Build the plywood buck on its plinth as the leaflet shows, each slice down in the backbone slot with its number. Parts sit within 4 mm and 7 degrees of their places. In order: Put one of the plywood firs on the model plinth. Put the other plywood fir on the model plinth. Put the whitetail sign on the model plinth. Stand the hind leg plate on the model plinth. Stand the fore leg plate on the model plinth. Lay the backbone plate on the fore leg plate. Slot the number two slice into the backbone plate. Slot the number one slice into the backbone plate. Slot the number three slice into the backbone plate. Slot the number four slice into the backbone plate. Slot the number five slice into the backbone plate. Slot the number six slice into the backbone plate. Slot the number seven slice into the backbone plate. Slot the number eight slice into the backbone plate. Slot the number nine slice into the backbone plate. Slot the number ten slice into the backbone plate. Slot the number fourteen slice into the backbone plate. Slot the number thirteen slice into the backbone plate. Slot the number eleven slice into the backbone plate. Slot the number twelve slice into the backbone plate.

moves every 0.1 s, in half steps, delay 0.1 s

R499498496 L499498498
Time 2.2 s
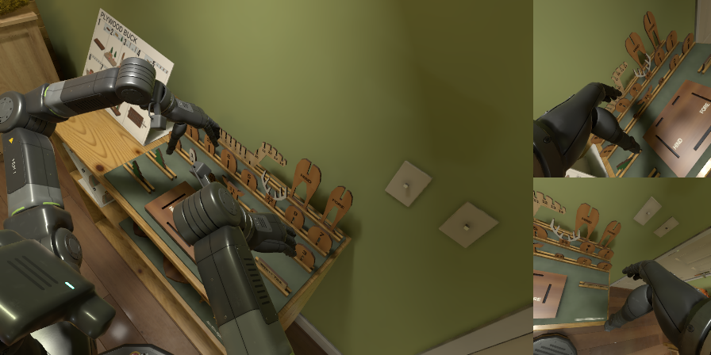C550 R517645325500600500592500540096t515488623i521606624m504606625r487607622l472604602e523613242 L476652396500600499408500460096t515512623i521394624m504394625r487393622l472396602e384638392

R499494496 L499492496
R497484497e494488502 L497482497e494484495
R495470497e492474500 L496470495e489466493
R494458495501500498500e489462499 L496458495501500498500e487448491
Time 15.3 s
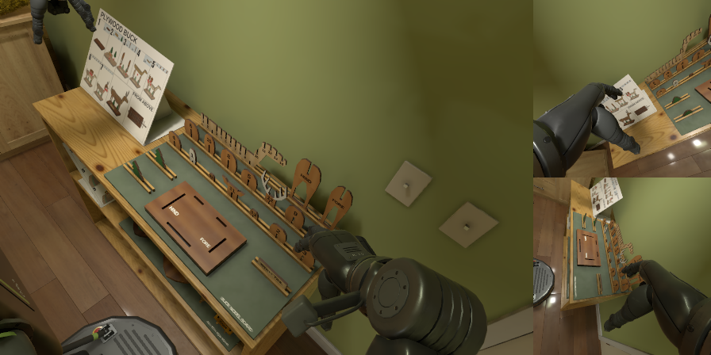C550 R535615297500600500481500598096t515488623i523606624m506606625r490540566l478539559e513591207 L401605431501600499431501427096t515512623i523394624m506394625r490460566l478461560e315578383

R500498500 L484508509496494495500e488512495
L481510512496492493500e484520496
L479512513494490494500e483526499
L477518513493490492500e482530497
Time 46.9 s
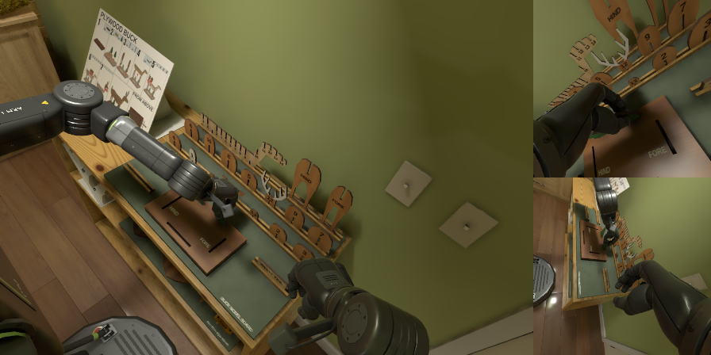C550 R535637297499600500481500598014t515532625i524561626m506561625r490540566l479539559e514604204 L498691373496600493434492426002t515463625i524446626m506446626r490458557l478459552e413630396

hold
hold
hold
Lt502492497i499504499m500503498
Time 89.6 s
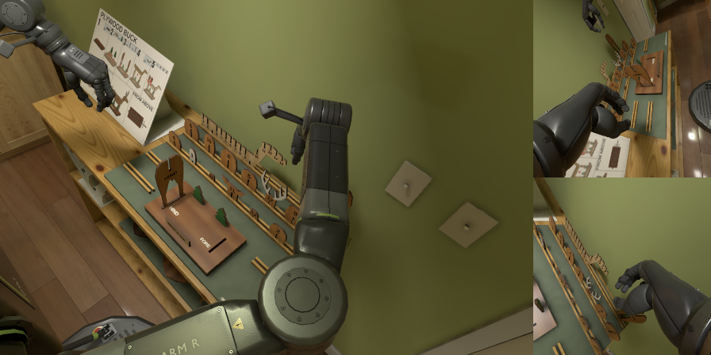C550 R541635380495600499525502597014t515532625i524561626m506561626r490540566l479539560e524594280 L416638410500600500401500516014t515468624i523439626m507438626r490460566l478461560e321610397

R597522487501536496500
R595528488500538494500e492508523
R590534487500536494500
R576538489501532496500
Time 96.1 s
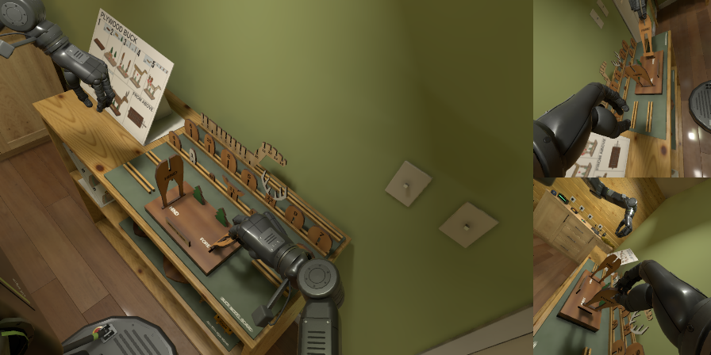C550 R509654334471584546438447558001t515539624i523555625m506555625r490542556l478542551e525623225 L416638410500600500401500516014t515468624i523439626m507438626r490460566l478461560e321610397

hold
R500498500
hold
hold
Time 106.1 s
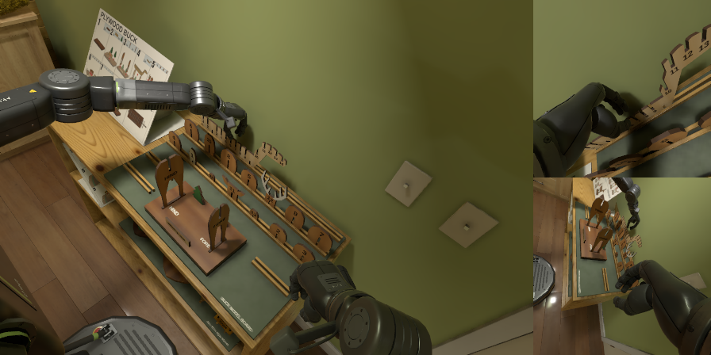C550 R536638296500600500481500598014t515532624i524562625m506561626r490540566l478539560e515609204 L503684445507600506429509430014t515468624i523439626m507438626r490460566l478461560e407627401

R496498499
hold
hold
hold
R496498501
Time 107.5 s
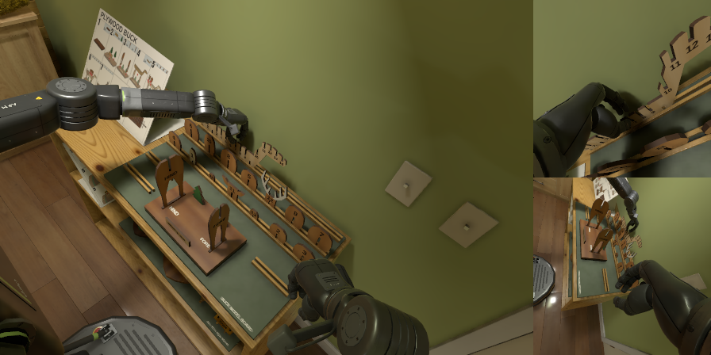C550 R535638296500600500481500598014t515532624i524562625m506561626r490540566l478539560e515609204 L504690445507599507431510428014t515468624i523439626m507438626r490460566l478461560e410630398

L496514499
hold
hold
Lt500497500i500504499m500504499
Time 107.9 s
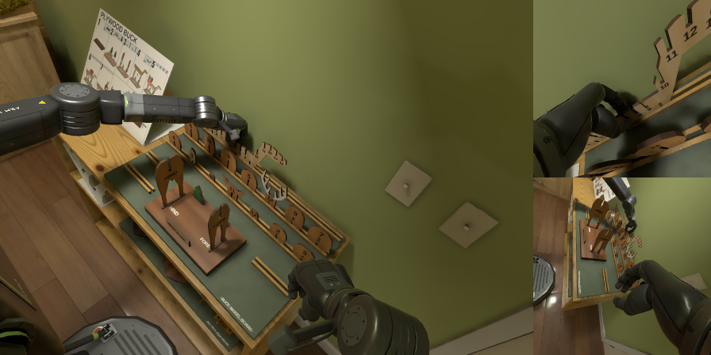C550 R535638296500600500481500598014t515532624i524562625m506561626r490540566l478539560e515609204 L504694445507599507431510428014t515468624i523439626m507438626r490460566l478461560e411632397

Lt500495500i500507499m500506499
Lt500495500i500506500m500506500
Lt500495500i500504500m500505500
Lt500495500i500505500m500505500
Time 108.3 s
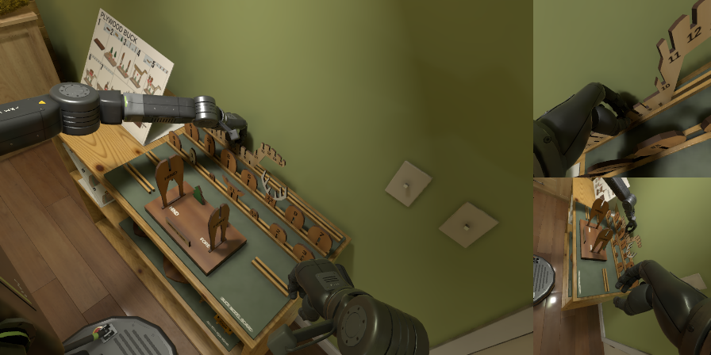C550 R535638296500600500481500598014t515532624i524562625m506561626r490540566l478539560e515609204 L504694445507599507431510428004t515464625i524445626m507444625r490460566l478461560e411632397

Lt500497499i500502499m500501499
Lt501492497i499504498m499503498r500500498l500499498
Lt501487495i498506497m499505497r500500497l501500497
Lt501486495i498507497m499506497r500500497l501499497
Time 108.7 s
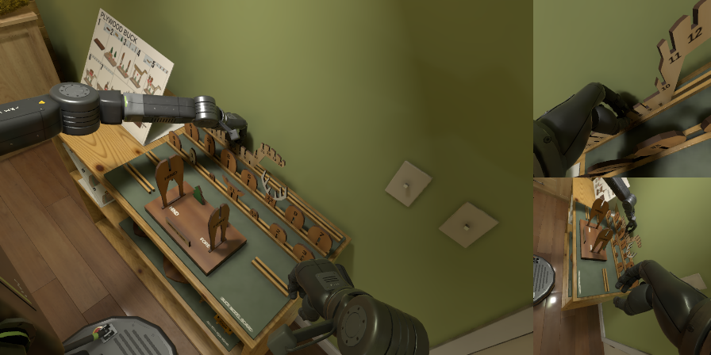C550 R535638296500600500481500598014t515532624i524562625m506561626r490540566l478539560e515609204 L504694445507599507431510428002t515462624i524446625m506445625r490460565l478461559e411632397

Lt501486495i498508497m500507497r500500497l501499497
Lr500500497
Lr500500497l500500498
Lr500500497l500500498
L498494501
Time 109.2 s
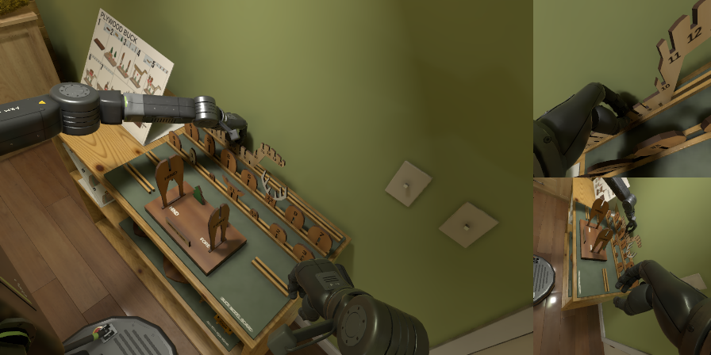C550 R535638296500600500480500598014t515532624i524562625m506561626r490540566l478539560e515609204 L504694445507599507431510428001t515462624i523446625m507446625r490460561l479460555e411632397

L498476501r500499497l500499498
L499456498
L499438490
L499428475r500499499l500499499e487460519
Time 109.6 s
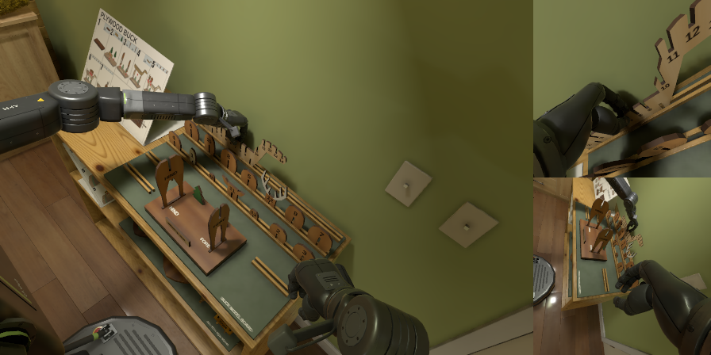C550 R535638296500600500481500598014t515532624i524562625m506561626r490540566l478539560e515609204 L505689445507599507431510428001t515462624i523446625m507446625r490459557l478459552e410630398

L500420458
L497420442498500501500
L495422428i499506498r499499499
L491424421
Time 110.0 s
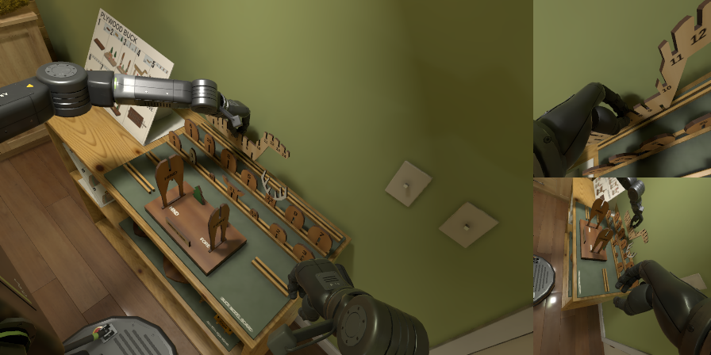C550 R535638296500600500481500598014t515532624i524562625m506561626r490540566l478539560e515609204 L505674437507599507431510428001t515462624i523447625m507446625r490458557l478458551e405622402

L485428417
L480432414e486462508
L478438413e489464505
L475442409e495466504
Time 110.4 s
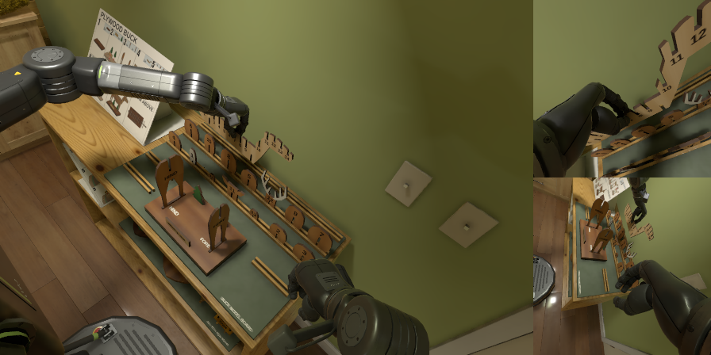C550 R535638296500600500481500598014t515532624i524562625m506561626r490540566l478539560e515609204 L502659420507599507431510428001t515462624i524447625m507446625r489458556l478458551e401614405

Re500502500 L472444408
L468452407497500503500
L467446405
L465460406
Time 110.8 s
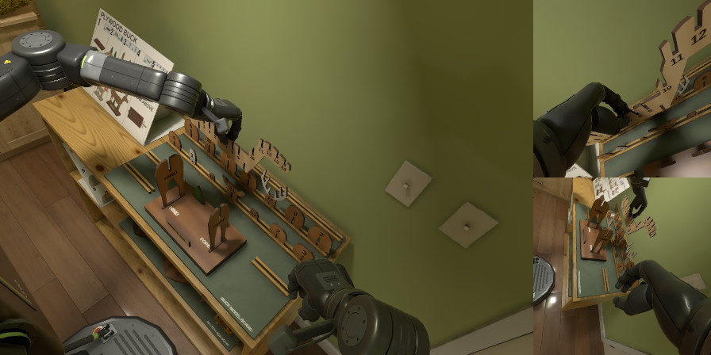C550 R535637296500600500481500598014t515532624i524562625m506561626r490540566l478539560e515609204 L497647400507599507431510428001t515462624i524447625m507446625r489458556l478458551e400607405

L463460407
L464466409
L464474417
L468482430
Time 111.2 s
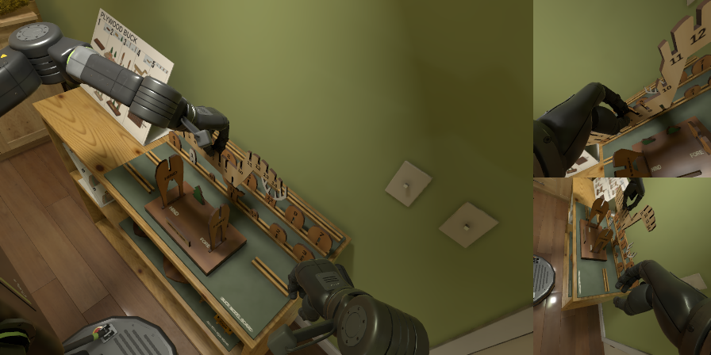C550 R535638296500600500481500598014t515532624i524562625m506561626r490540566l478539560e515609204 L490639381507600507431509428001t515462624i524447625m507446625r489458556l478458551e403603404

L475490445
L479498458
L486506473
L491508484
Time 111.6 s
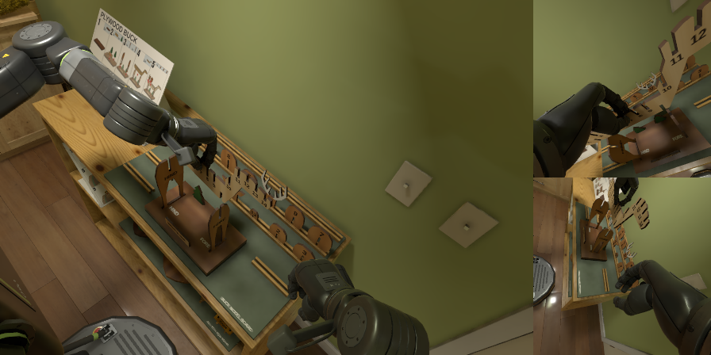C550 R535638296500600500481500598014t515532624i524562625m506561626r490540566l478539560e515609204 L484637369507600506431509428001t515462624i524447625m507446625r489458556l478458551e406601402

L494506495
L496500499
hold
hold
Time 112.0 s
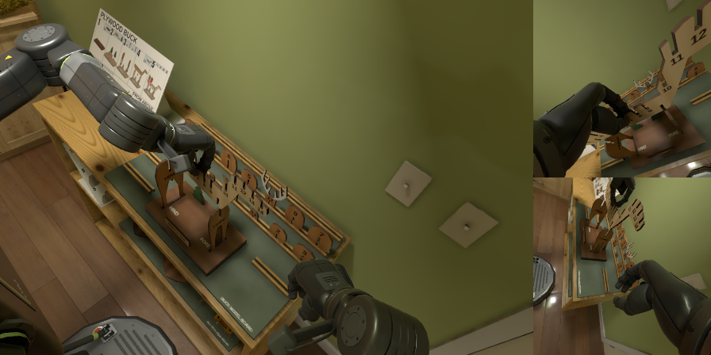C550 R535638296500600500481500598014t515532624i524562625m506561626r490540566l478539560e515609204 L484639366506600506431509428001t515462624i524447625m507446625r489458556l478458551e407602402

L498500501498496501500e503492497
L498506501499490502500
L496514499
L498520499
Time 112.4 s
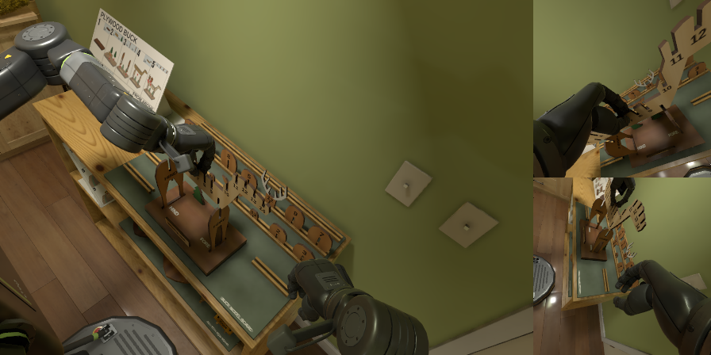C550 R535638296500600500481500598014t515532624i524562625m506561626r490540566l478539560e515609204 L484640367505600506434508426001t515462624i524447625m507446625r489458556l478458551e407601401

L498528501
L496530501
L496528499
L496522499
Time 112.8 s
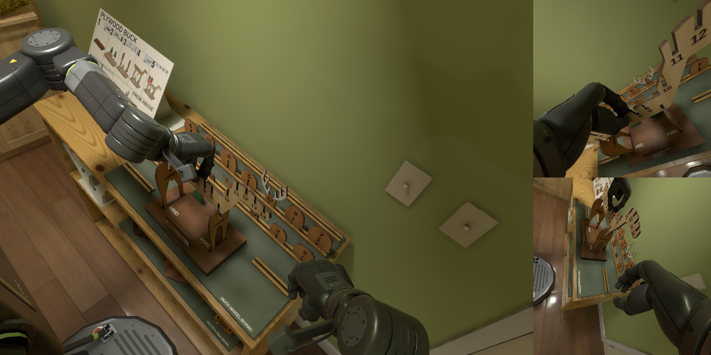C550 R535638296500600500481500598014t515532624i524562625m506561626r490540566l478539560e515609204 L484646367505600506434507425001t515462624i524447625m507446625r489458556l478458551e408604401

L498516499
L498514501
L498514501
L496514501
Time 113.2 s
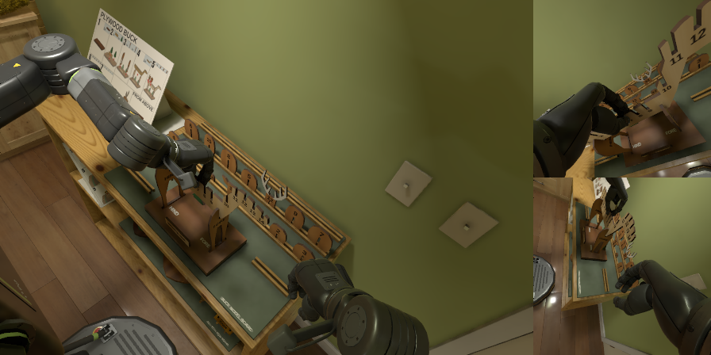C550 R535638296500600500480500598014t515532624i524562625m506561626r490540566l478539560e515609204 L484650366505600506434507425001t515462624i524447625m507446625r489458556l478458551e408607402

L496516501
L496516499
hold
hold
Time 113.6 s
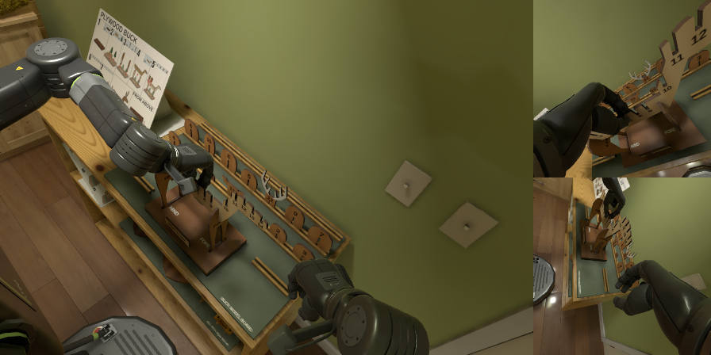C550 R535638296500600500481500598014t515532624i524562625m506561626r490540566l478539560e515609204 L483654366505600506434507425001t515462624i524447625m507446625r489458556l478458551e408609402

L498498501
hold
L498500501
L498508501
L498518501499498498500
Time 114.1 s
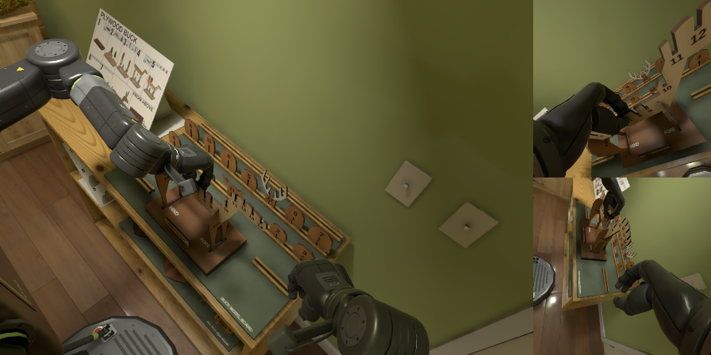C550 R535638296500600500481500598014t515532624i524562625m506561626r490540566l478539560e515609204 L484654366505600506434507425001t515462624i524447625m507446625r489458556l478458551e408609402

L496522501
L496518501e500506500
L496514501e500504500
L498510501e505502496
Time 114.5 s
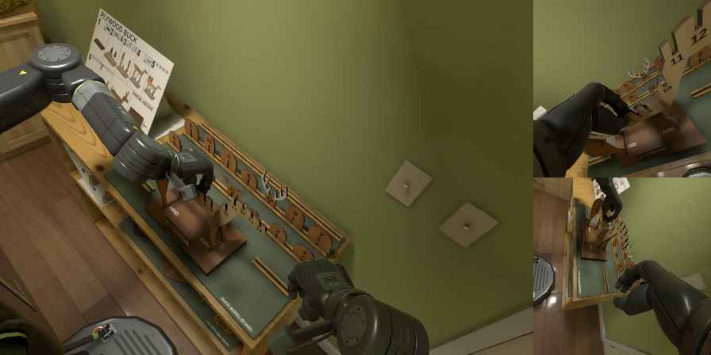C550 R535638296500600500481500598014t515532624i524562625m506561626r490540566l478539560e515609204 L484659367505600505435508424001t515462624i524447625m507446625r489458556l478458551e408612402

hold
Lt500490496i499504498m499506497
Lt500497499i500502499m500502499
Lt500501500i500499500m500499500
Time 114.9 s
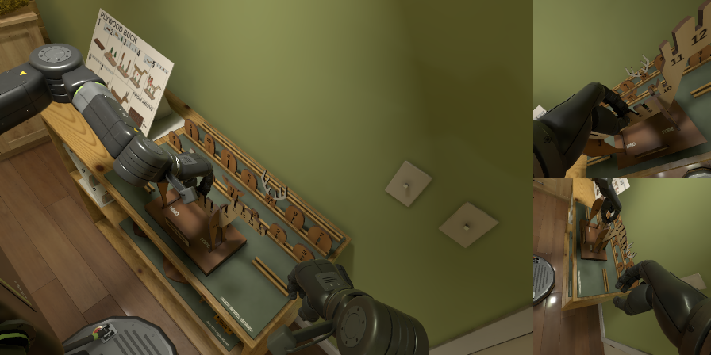C550 R535638296500600500481500598014t515532624i524562625m506561626r490540566l478539560e515609204 L484660366505600506435508424001t515462624i524447625m507446625r489458556l478458551e408612402

Lt500501500i500498500m500498500
Lt500501500i500498500m500498500
Lt500502500i500497500m500498500
Lt500505500i500494500m500494500r500501501l500501501
Lt500504500m500495500r501503503l500500503
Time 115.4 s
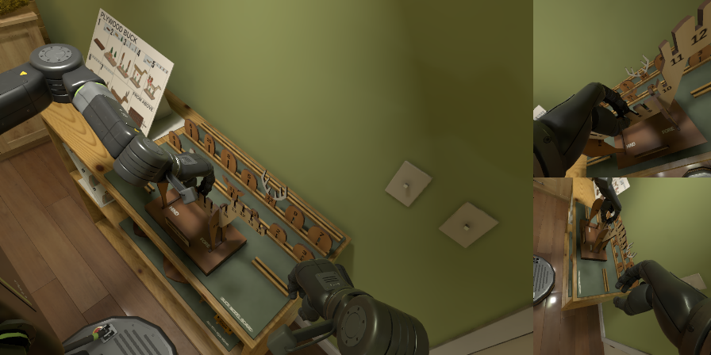C550 R535638296500600500481500598014t515532624i524562625m506561626r490540566l478539560e515609204 L484660367505600506435508424007t515465624i524443625m507443625r489458556l478458551e408612402

Lt500502500r500501506l500501504
Lm499499500r500501505l501503504
Ll501502504
Lr500500502l501501503
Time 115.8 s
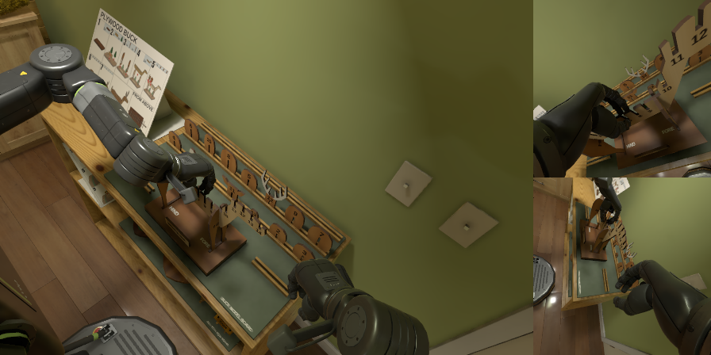C550 R535638296500600500481500598014t515532624i524562625m506561626r490540566l478539560e515609204 L484660367505600506435508424015t515468624i524439625m506438625r490460562l478461556e408612402

Lr500500502
Lr500500502l500500502
Lr500500502
Lr500500502
Rt500495501i500506502m500497497
Rt499482502i498521503m499486485 Ll501500500
Rt500467501i497534501m499481466
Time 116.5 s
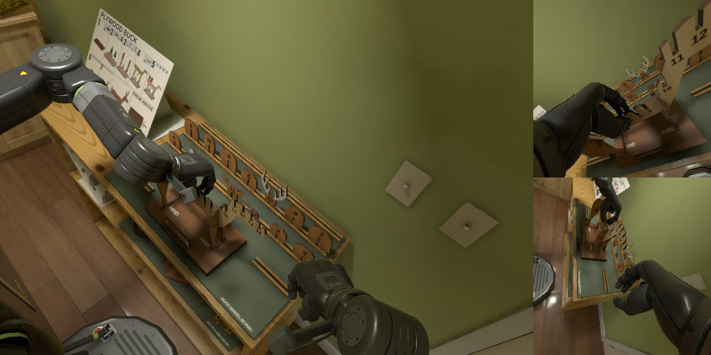C550 R535638296500600500481500598015t515531625i524563626m506560625r490540566l478539560e515609204 L484660367505600506435508424015t515468624i524439625m506438625r490460566l478461560e408612402

Rt501463498i494534497m500487458
Rt501473496i494522495m501496470
Ri495510497
Rm501501495
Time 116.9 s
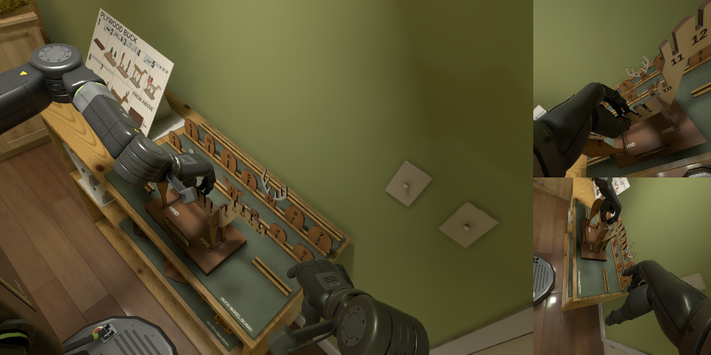C550 R535638296500600500481500598064t515492624i518601625m506542580r490540566l478539560e515609204 L484660367505600506435508424015t515468624i524439625m506438625r490460566l479461560e408612402

Rm500501497
hold
hold
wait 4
R499490517501508504500t500511502i500490502 L496478499
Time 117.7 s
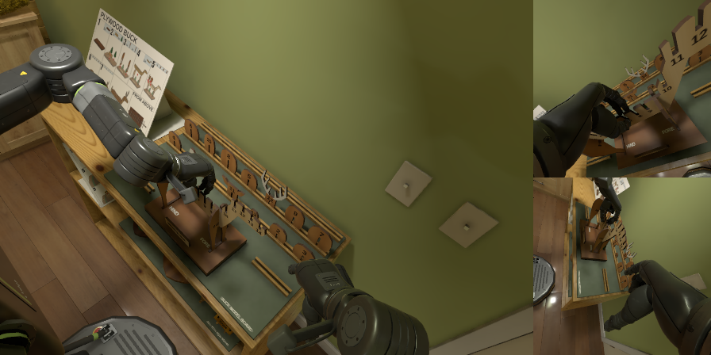C550 R535638296500600500481500598072t515488623i515606624m506543575r490540566l478539560e515609204 L484660367505600506435508424015t515468624i524439625m506438625r490460566l479461560e408612402

R503486539502516508500t500516502i500484502 L492458502500502500500
R508500560503522511500t500516501i500485501e521488533 L477448515500510500500
R511522576505528515500t500511500i500489500e525488542 L457450530501520502500
R509538585505532517500t500510500i500489500 L436456543499528502500
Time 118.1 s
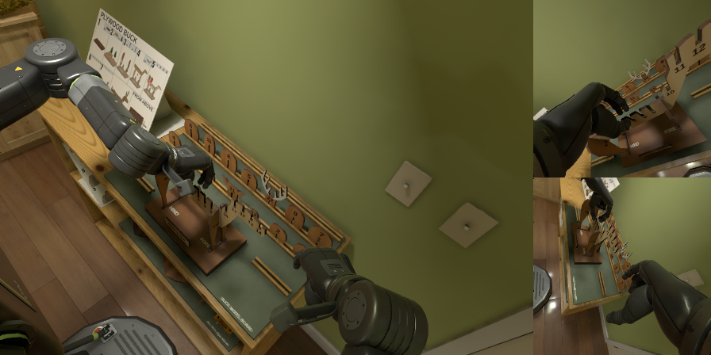C550 R536637303495600502490498600049t516502625i515590626m506543575r490540566l478539560e518608209 L482654367505600506433508426015t515468624i524439625m506438625r490460566l479461560e405609403

R508546588505534517500t500513500i500489500 L420464552499534502500
R509550585507534517500t500512500i500489500 L412466556499536502500
R510552581507534517500t500510500i500488500 L414468553499536502500
R511556578508534519500t500509500i500488500 L416470553499536502500e359494505
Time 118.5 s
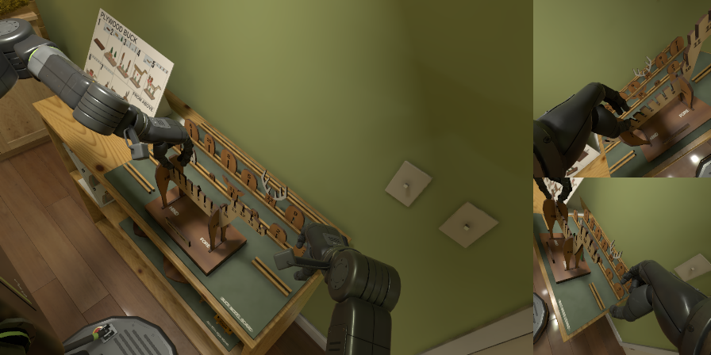C550 R538646322483598508515495599028t515517625i515577626m506543575r490540566l478539560e524608220 L467646378505600504418506444015t515468624i524439625m506438625r490460566l479461560e381606411

R511558578508534519500t500509500i500488500e521510556 L416472553499536502500
R511562576505534517500t500510500i500494500e520506559 L414474553499534502500
R509562577507534517500t500502499i500496499m500500499 L414476555499534502500
R508568575507534517500t500506498i501492498m500500498r500500499l501501499 L413480558499536504500
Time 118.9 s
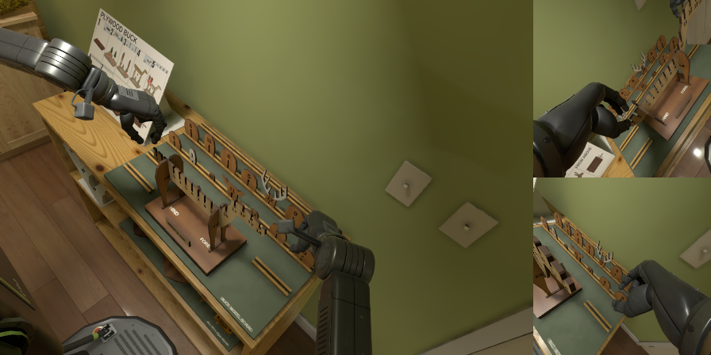C550 R541658339472595517539495592010t515528625i516563626m506543575r490540566l478539560e528610232 L449640389504600502406505467015t515468624i524439625m506438625r490460566l479461560e351605410

R509566570507534517500t500503500i500499500m500501500r501500500l501500500 L413478558499538504500
R508562560505530515500t500503500i500498500m500501500r500500499 L416484553499536504500
R506560548504528513500t500506499i500495499m500500498r500500498l500500498 L420488552499534502500
R505550532505522511500t500499500i500501500m500500501r499500500l499500500 L428494545499530502500
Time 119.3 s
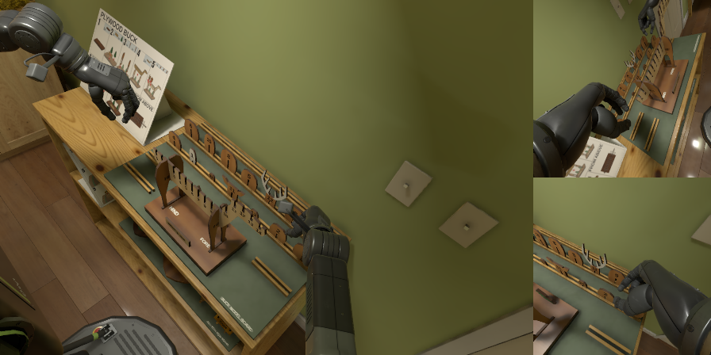C550 R542673355466590528560498580005t516532624i516560625m506544574r490540566l479539559e531615246 L431636401502600501400502493015t515468624i524439625m506438625r490460566l479461560e330608402

R503542518504516507500t499499501i499504501m500500501r500500501l500500501 L436500538501528502500
R502522506503510503500i499505501 L456510526501522502500
L472516517501516502500
R501498498 L487512506
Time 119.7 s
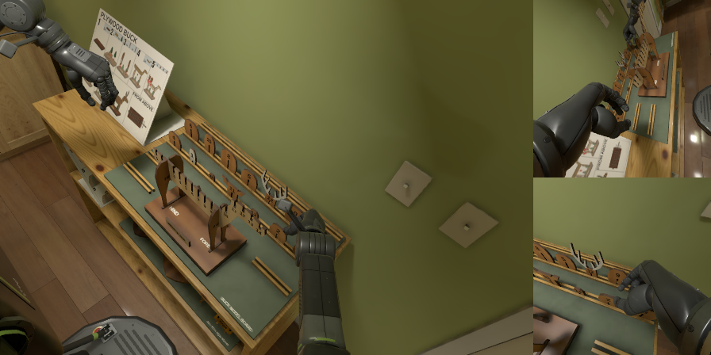C550 R543681360464587534569500572005t515532625i515561625m506544574r490540566l479539560e531619251 L418636410501600500401501512015t515468624i524439625m506438625r490460566l479461560e321610397

L496504499501502502500
hold
hold
hold
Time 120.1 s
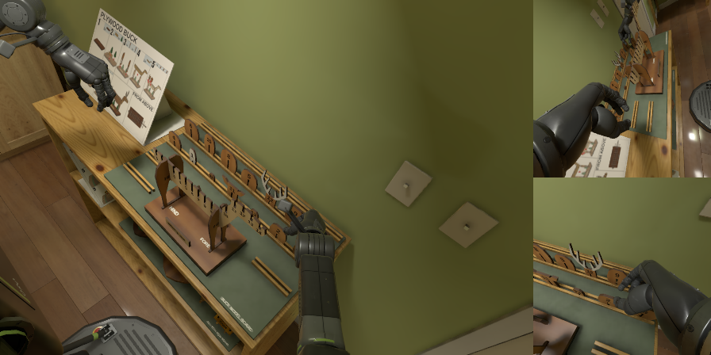C550 R543681360465587535570500572005t515532625i515561625m506544574r490540566l479539560e531619251 L416638411500600500401500516015t515468624i524439625m506438625r490460566l479461560e321610397

hold
L501496496
R501498496 L503496495
hold
hold
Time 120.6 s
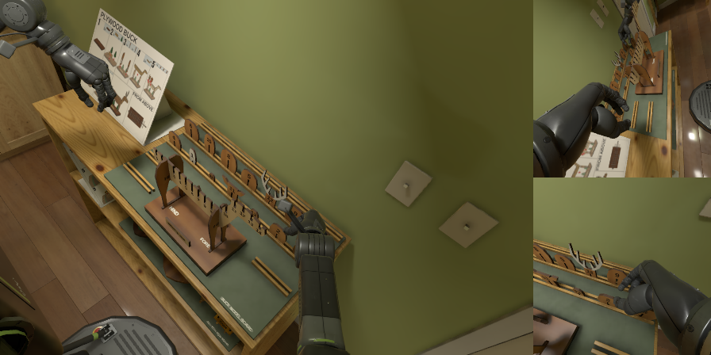C550 R543681360465587535570500572005t515532625i515561625m506544574r490540566l479539560e531619251 L416638411500600500401500516015t515468624i524439625m506438625r490460566l479461560e321610397

hold
R492508507498500501500
R482518516e500500521
R479528519499500502500
R482530516
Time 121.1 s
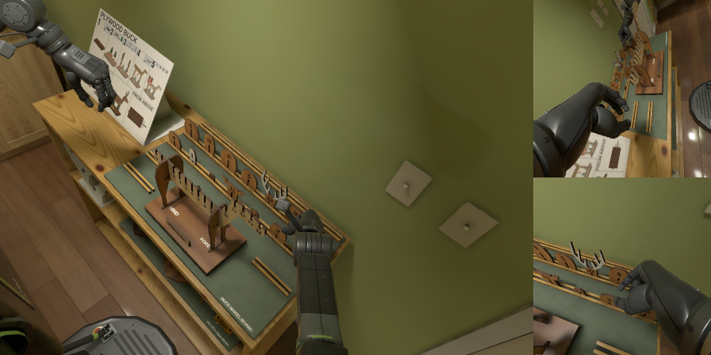C550 R541684361464587534569500572005t515532625i515561625m506544574r490540566l479539560e531619253 L416638411500600500401500516015t515468624i524439625m506438625r490460566l479461560e321610397

R488530508
R494524502
R498514499
hold
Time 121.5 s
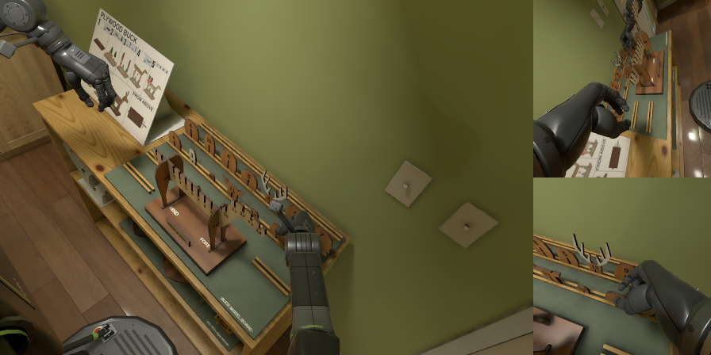C550 R539690364464587534570501572005t515532625i515561625m506544574r490540566l479539560e530622256 L416638411500600500401500516015t515468624i524439625m506438625r490460566l479461560e321610397

hold
Rt500505500i500497500
Rt500507500i500495500
Rt500507500
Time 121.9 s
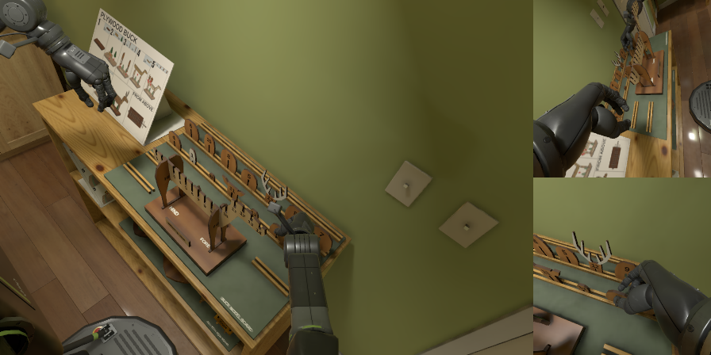C550 R539691364464587534570501572002t515535625i516560626m506544574r490540566l479539560e530623256 L416638411500600500401500516015t515468624i524439625m506438625r490460566l479461560e321610397

Rt500506500i501495500
Rt500502499i500497499
Rt501506498i501494498m500500499r500500499l500500499
Rt501508497i501492497m500500497r500500497l500500497
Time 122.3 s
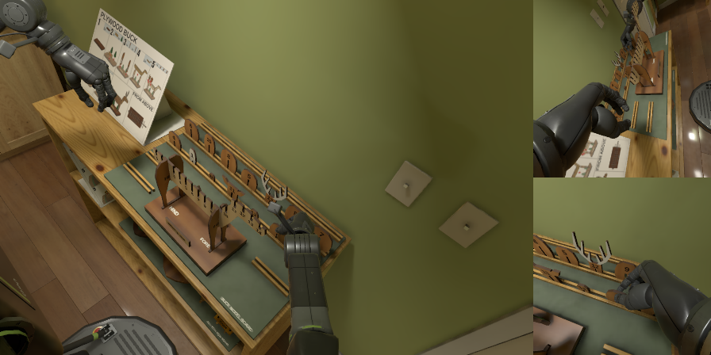C550 R539691364464587534570501572000t515538625i516557626m506544574r490540566l479539560e530622256 L416638411500600500401500516015t515468624i524439625m506438625r490460566l479461560e321610397

Rl501500497
Rt501509497m500500497r500500497
R499494498m500500497r500500497l501501497
R499478498m500500497
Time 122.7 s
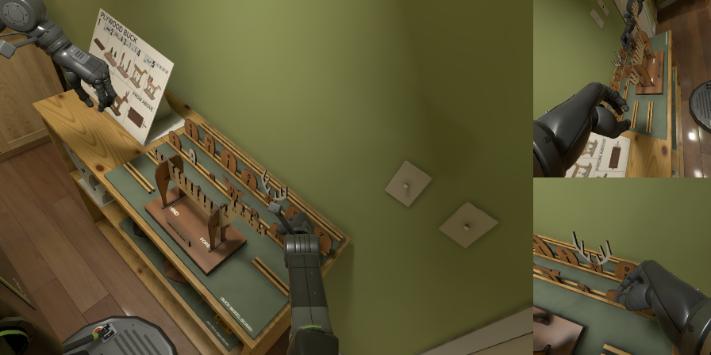C550 R539691364464587534570501572000t515540624i516556626m506544571r490540562l479539557e530622256 L416638411500600500401500516015t515468624i524439625m506438625r490460566l479461560e321610397

R498458499500498500500m500500497r500500497l500500498
R492440500500488500500m500500497l500500498
R485430505502476499500
R472426511502468499500t501507498m500500497r500501499l500501499
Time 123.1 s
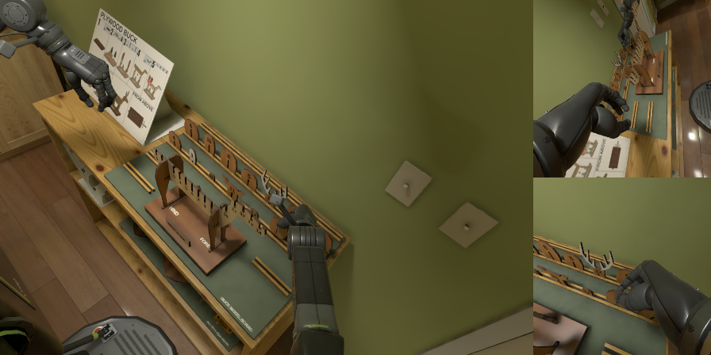C550 R538681364462587532565501576000t515540624i516556626m506544567r490540559l479540553e531619255 L416638411500600500401500516015t515468624i524439625m506438625r490460566l479461560e321610397

R458426515500466500500
R446426521500464500500e500480521
R440430522501462502500r499501499l500501499e499482530
R436436524502462501500
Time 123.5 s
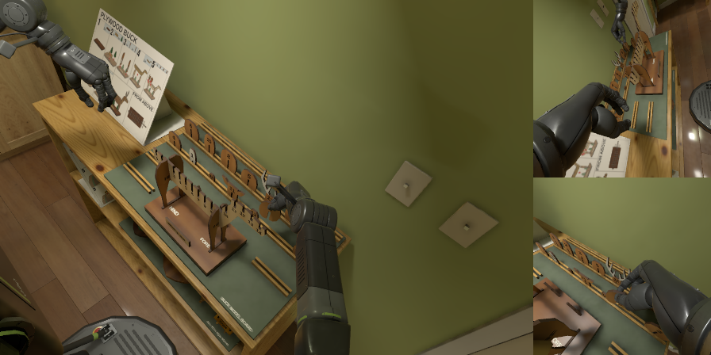C550 R528666368455587522544500590000t515539625i516556626m506544565r490541558l479541553e531615257 L417638411500600500401500516015t515468624i524439625m506438625r490460566l479461560e321610397

R434440524502464501500
R432446523500464500500
R428442524500462500500
R426446525502462499500
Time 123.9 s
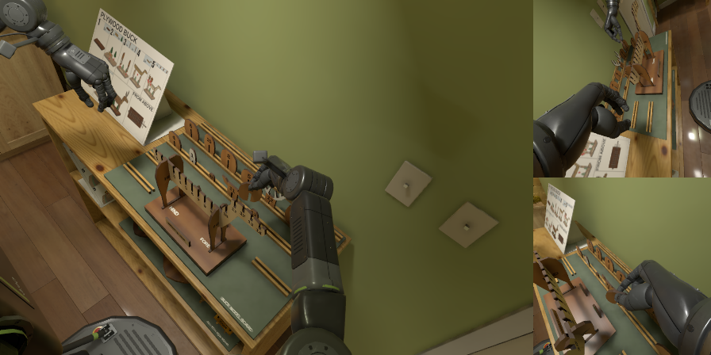C550 R514654373451587509518500598000t515539625i516556626m506544565r490541558l478541552e530613265 L416638411500600500401500516015t515468624i524439625m506438625r490460566l479461560e321609397

R427452527502464501500e488484556
R427454527501464502500e483484562
R422454526500464500500e479486563
R420454526502464499500
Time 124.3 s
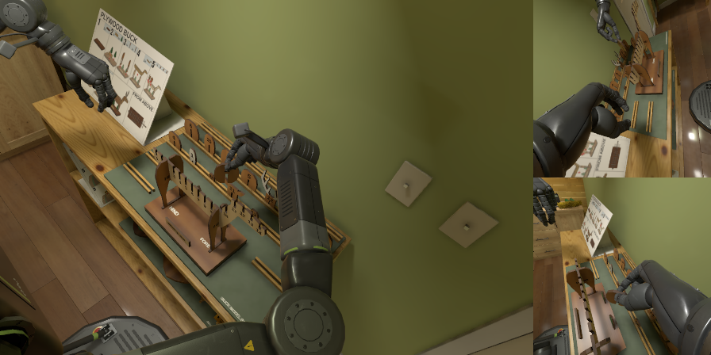C550 R498644379449586496491499600000t515539625i516556626m506544565r490541558l478541552e527611277 L416638411500600500401500516015t515468624i524439625m506438625r490460566l479461560e321610397

R420462526502464501500
R419464529502464501500
R418468527501464502500
R416472528500464500500e450486578 Le498500501
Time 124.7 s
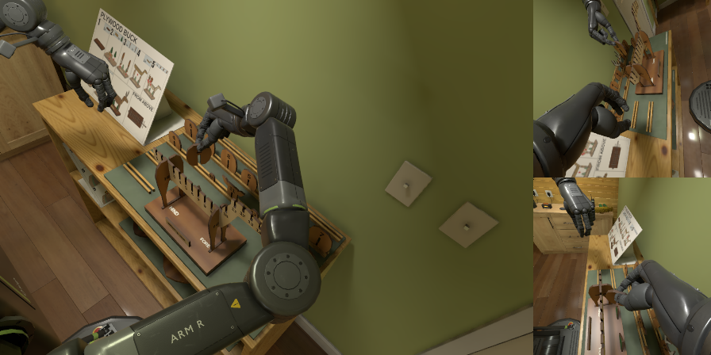C550 R480636385452586484465498594000t515539625i516556626m506544565r490541558l478541552e521609292 L416638411500600500401500516015t515468624i524439625m506438625r490460566l479461560e321610397

R418482527502466499500e447486573
R426494525502468499500
R435504520502472501500
R452518515501478502500
